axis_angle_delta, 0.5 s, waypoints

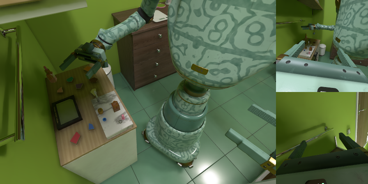R 414 -362 335, 97 22 -7, -22 98 3, 110. L 316 159 381, -27 -96 -7, -95 28 -12, 110. Base. Camera 584 51 676, -51 -38 -77, -60 80 -1

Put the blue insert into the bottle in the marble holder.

right position: 0.4 2.9 -4.8; rotation: -0.84 0.02 0.54 41.0; gripper: 3.2
left position: 0.0 0.0 0.0
